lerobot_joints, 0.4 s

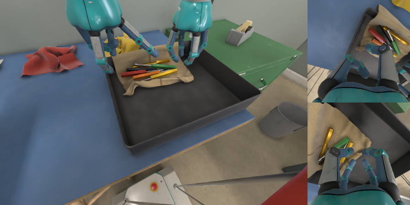R joints 54 58 -63 118 73 -87 -95, 380 -241 74, -1 0 -100, -96 28 1, 30, tips 0 -24 122, 19 0 122, 0 20 122, -19 0 122. L joints 78 12 -72 88 -110 90 67, 400 -50 108, 11 -1 -99, 92 -38 10, 43, tips 0 28 123, -18 0 79, 0 -28 123, -99 0 106. Torso joints 467. Base. Head -26 52. Camera 144 -33 253, 56 -27 -78, -44 -90 0
{"right_j1.pos": 54.1, "right_j2.pos": 58.3, "right_j3.pos": -63.1, "right_j4.pos": 118.0, "right_j5.pos": 73.2, "right_j6.pos": -87.3, "right_j7.pos": -95.2, "right_grip.pos": 24, "right_thumb_x.pos": 0.0, "right_thumb_y.pos": -24.3, "right_thumb_z.pos": 122.0, "right_index_x.pos": 19.0, "right_index_y.pos": 0.0, "right_index_z.pos": 121.7, "right_middle_x.pos": 0.0, "right_middle_y.pos": 19.5, "right_middle_z.pos": 121.6, "right_ring_x.pos": -19.5, "right_ring_y.pos": 0.0, "right_ring_z.pos": 121.7, "left_j1.pos": 77.9, "left_j2.pos": 11.7, "left_j3.pos": -72.1, "left_j4.pos": 88.1, "left_j5.pos": -110.5, "left_j6.pos": 90.4, "left_j7.pos": 67.2, "left_grip.pos": 34, "left_thumb_x.pos": 0.0, "left_thumb_y.pos": 28.2, "left_thumb_z.pos": 123.3, "left_index_x.pos": -17.5, "left_index_y.pos": 0.0, "left_index_z.pos": 79.3, "left_middle_x.pos": 0.0, "left_middle_y.pos": -28.4, "left_middle_z.pos": 122.8, "left_ring_x.pos": -98.8, "left_ring_y.pos": 0.0, "left_ring_z.pos": 106.1, "t1.pos": 466.6, "forward.pos": 0.0, "left.pos": 0.0, "turn_left.pos": 0.0, "pan.pos": -25.8, "tilt.pos": 51.6}

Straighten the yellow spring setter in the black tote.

{"right_j1.pos": 54.1, "right_j2.pos": 56.5, "right_j3.pos": -62.8, "right_j4.pos": 116.8, "right_j5.pos": 72.3, "right_j6.pos": -87.9, "right_j7.pos": -88.4, "right_grip.pos": 27, "right_thumb_x.pos": 0.0, "right_thumb_y.pos": -23.9, "right_thumb_z.pos": 123.1, "right_index_x.pos": 23.9, "right_index_y.pos": 0.0, "right_index_z.pos": 123.4, "right_middle_x.pos": 0.0, "right_middle_y.pos": 23.5, "right_middle_z.pos": 123.3, "right_ring_x.pos": -23.5, "right_ring_y.pos": 0.0, "right_ring_z.pos": 123.4, "left_j1.pos": 79.4, "left_j2.pos": 12.6, "left_j3.pos": -73.2, "left_j4.pos": 88.7, "left_j5.pos": -110.4, "left_j6.pos": 90.0, "left_j7.pos": 59.5, "left_grip.pos": 35, "left_thumb_x.pos": 0.0, "left_thumb_y.pos": 28.2, "left_thumb_z.pos": 123.3, "left_index_x.pos": -17.3, "left_index_y.pos": 0.0, "left_index_z.pos": 79.5, "left_middle_x.pos": 0.0, "left_middle_y.pos": -28.6, "left_middle_z.pos": 123.4, "left_ring_x.pos": -99.4, "left_ring_y.pos": 0.0, "left_ring_z.pos": 105.5, "t1.pos": 466.6, "forward.pos": 0.0, "left.pos": 0.0, "turn_left.pos": 0.0, "pan.pos": -25.8, "tilt.pos": 51.6}
